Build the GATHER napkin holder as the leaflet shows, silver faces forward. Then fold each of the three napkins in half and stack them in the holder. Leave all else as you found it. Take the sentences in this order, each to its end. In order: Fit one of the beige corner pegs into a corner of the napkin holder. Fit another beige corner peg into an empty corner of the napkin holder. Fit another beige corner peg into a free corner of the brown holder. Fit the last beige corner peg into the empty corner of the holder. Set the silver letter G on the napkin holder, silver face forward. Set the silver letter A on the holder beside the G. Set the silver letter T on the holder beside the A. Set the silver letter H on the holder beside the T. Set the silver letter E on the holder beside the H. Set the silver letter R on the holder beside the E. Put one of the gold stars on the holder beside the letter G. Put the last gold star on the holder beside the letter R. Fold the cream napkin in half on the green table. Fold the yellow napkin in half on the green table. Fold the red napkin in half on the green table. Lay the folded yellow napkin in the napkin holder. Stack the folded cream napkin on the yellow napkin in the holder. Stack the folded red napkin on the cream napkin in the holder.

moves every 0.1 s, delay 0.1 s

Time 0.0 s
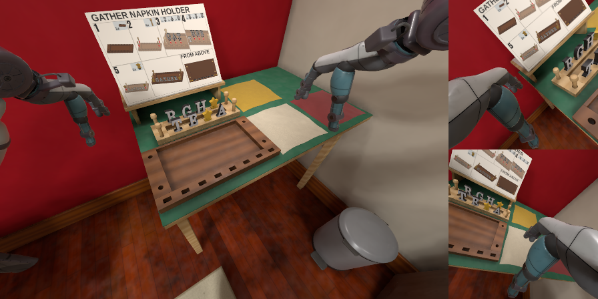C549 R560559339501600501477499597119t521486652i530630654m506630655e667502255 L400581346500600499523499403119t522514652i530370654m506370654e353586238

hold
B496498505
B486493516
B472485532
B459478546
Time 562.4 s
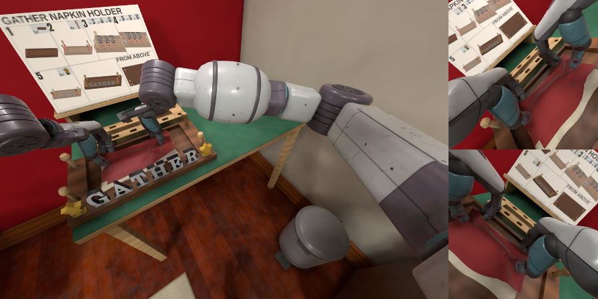C549 R440599355500600500432500574030t521533653i530583654m506583654e572560337 L403601331500600499522499403031t521468653i530417654m505416654e335542216

R496496505 L496496505
R496494506 L496494506
R497492506 L496491506
R497488506 L497489505
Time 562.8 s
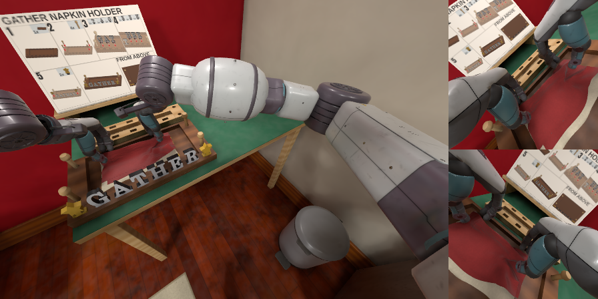C549 R438597357500600500432500574030t521533653i530583654m506583654e570560337 L402599333500600500522500403031t521468653i530417654m505416654e335542216

R498485504 L498485503
R498482502 L499482502
R499482501 L499481502e500492502
R499483500e499489502 L500484500e500492502
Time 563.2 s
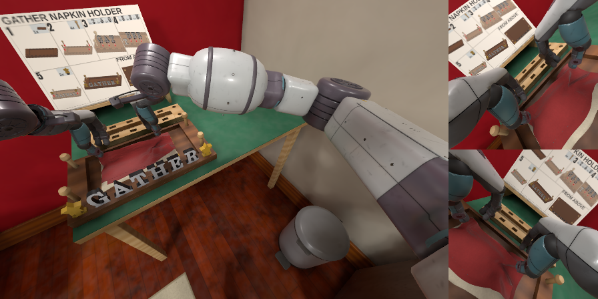C549 R437591359500600500432500574030t521533653i530583654m506583654e569557338 L401593335500600500522500403031t521468653i530417654m505416654e335540217

R500487500e500490502 L500487500
R500490500 L500491500
hold
L500498501
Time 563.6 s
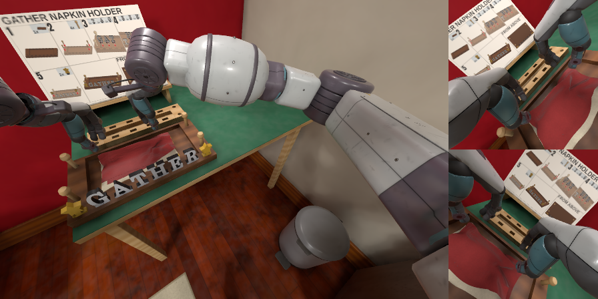C548 R437586359500600500432500574030t521533653i530583654m506583654e568553339 L401588335500600500522500403031t521468653i530417654m505416654e335538217

L500500500
hold
R500499500t500498500i500502500m500502500 Lt500502500i500498500m500498500
R501495500t500494500i500505500m500505500 L500496499t500506500i500494500m500495500
R502490500t500491500i500508500m500508500 L500492499t500509500i500491500m500492500
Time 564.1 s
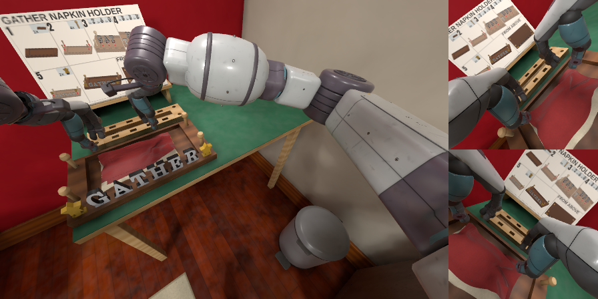C549 R437585359500600500432500574031t521532653i530584654m506584654e568553339 L401587335500600500522500403031t521468653i530416654m505416654e335538217

R503485500500501500500t500490500i500510500m500510500 L500489498t500510500i500490500m500490500
R503483500t500489500i500511500m500511500 L500488497t500511500i500490500m500489500
R503481500500502500500t500489500i500511500m500511500 L499486497t500511500i500489500m500489500
R505479500t500489500i500511500m500511500 L499483497500501500500t500511500i500489500m500489500
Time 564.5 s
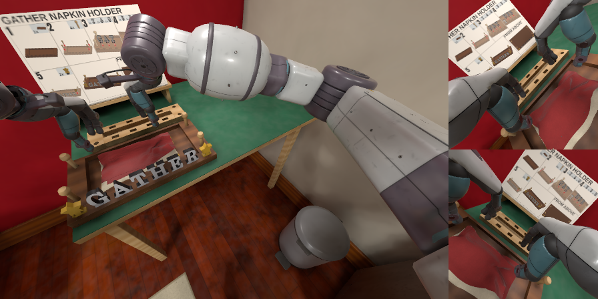C549 R438580359500600500433500574054t521521653i530596654m506596655e569550339 L401583334500600500522500403055t521479653i530404654m505404654e335537217

R508477500500502500500t500489500i500510500m500511500e504485501 L499481497t500511500i500489500m501490500
R512476501500502500500t500489500i500510500m500511500e508484501 L498481495t500511500i500490500m501490500
R518479503500503500500t500489500i500510500m500510500e513487499 L496480493t500511500i500490500m500489500e498492495
R524483505t500489500i500511500m500510500 L494481490t500511500i500490500m500489500e499491490
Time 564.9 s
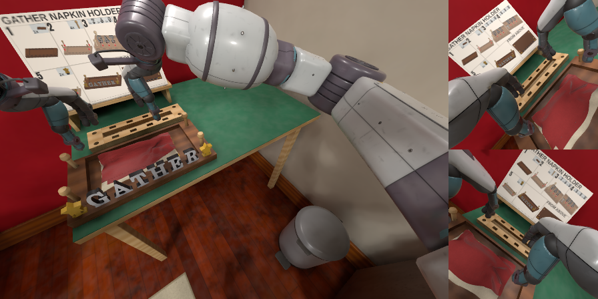C549 R441570359500600500435500576083t521507653i530609654m505610655e570545339 L400576333500600500522500402083t521493653i530390655m506390654e335535216

R528486506499502500500t500489500i500509500m500510500 L491481488t500511500i500491500m500489500
R532490507499503500500t500490500i500510500m500511500 L488485485t500510500i500490500m500490500
R533493507500503499500t501491499m500510500 L485487483499501500500t500509499m500490500
R534493508500503499500i500505500 L483490481i500494499m500494500
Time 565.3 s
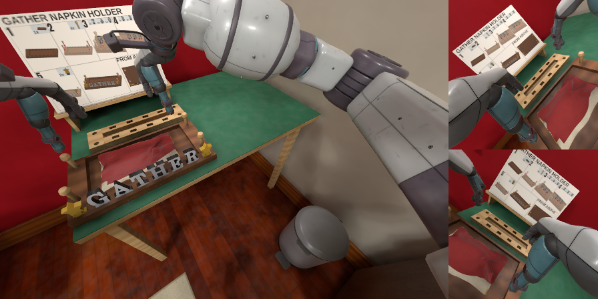C549 R452565361499600500438500579112t521492653i530624655m505624655e580543338 L396569328500600501522501402112t521509653i530376655m506376654e334532210

R535493508500503500500i500503499e531495492 L482492480
R536492508500503500500 L482492479
R536492507500503500500t500499500 L483492479
R536493508499503499500 L482492480
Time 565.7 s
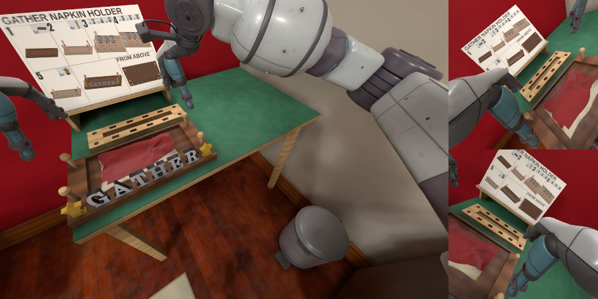C549 R467562364500600501442499581119t522487652i530627655m505630655e593542335 L389565320500600500521500402119t521513652i530370653m506370654e333532198

R535493508499503499500 L482492481500501500500
R534492508500503500500e529495488 L482492481
R534493507500503500500 L483492480
R534493507500503499500 L484493481
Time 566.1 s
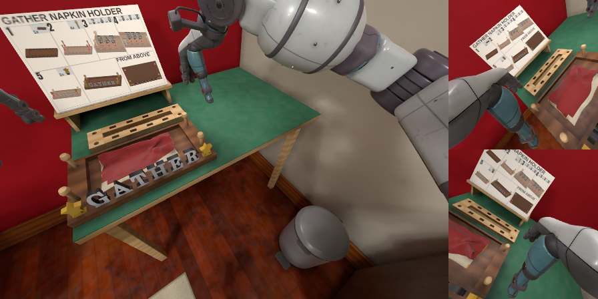C549 R480559367500600500445500583119t522486652i530626655m505630655e605541330 L383562313500600500520500402119t521514652i530370653m506370654e334531186

R532494507499503499500 L484493482
R530494507499503500500 L484494483
R528494507500502500500 L485494484
R527494506500502500500e521495488 L487494485
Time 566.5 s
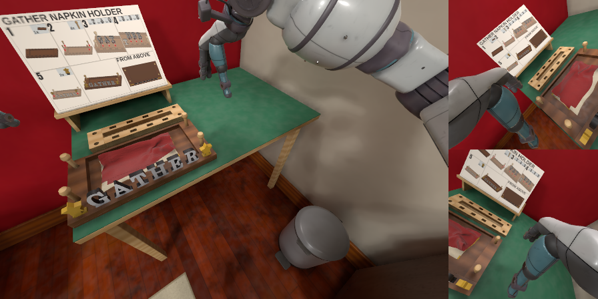C549 R495556370500600500449500586119t522486652i530626655m505630655e615540325 L375558304500600500520500402119t521514652i530370653m506370654e335531175

R524494505500502500500 L488494487499501500500
R522495505500502499500 L489495488
R519496505500502499500 L490495489
R518497504 L491496490500500500500
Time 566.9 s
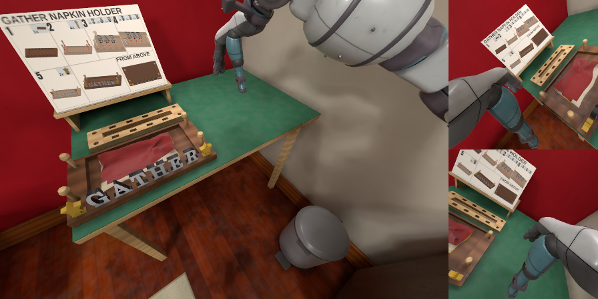C548 R504553372499600500451500587119t522486652i530626655m505630655e623538321 L371556299500600500519500402119t521514652i530370653m506370654e337531168

R515497503500501500500 L492497491
R512498502500501500500 L494498493
R507499502 L496499496
hold
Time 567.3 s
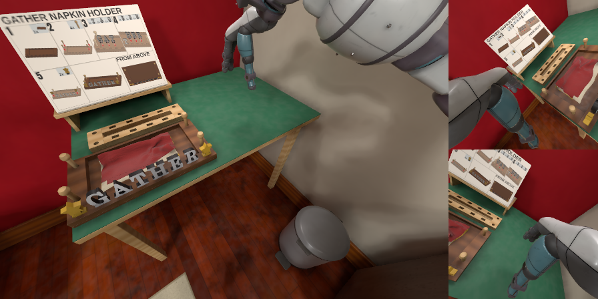C548 R512552373500600500453500588119t522486652i530626655m505630655e627538318 L367554294500600500519500402119t521514652i530370653m506370654e338531163

hold
hold
hold
hold
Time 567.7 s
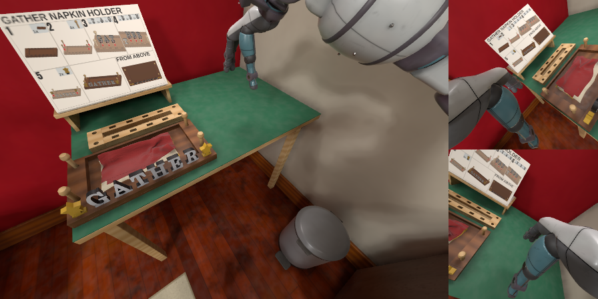C549 R513552374500600500453500588119t522486652i530626655m505630655e627538317 L367554294500600500519500402119t521514652i530370653m506370654e338531163

hold
hold
hold
hold
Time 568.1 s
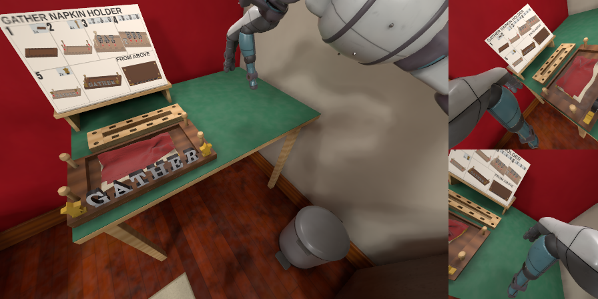C549 R513552374500600500453500588119t522486652i530626655m505630655e627538317 L367554294500600500519500402119t521514652i530370653m506370654e338531163

hold
hold
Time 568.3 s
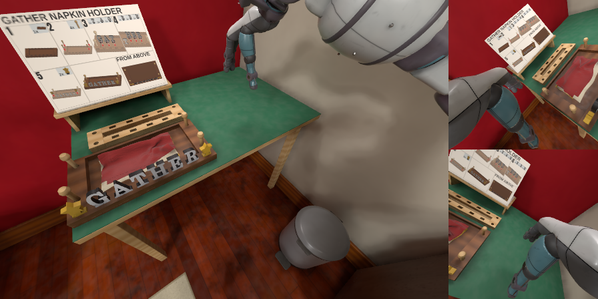C549 R513552374500600500453500588119t522486652i530626655m505630655e627538317 L367554294500600500519500402119t521514652i530370653m506370654e338531163

hold
hold
hold
hold
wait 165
done
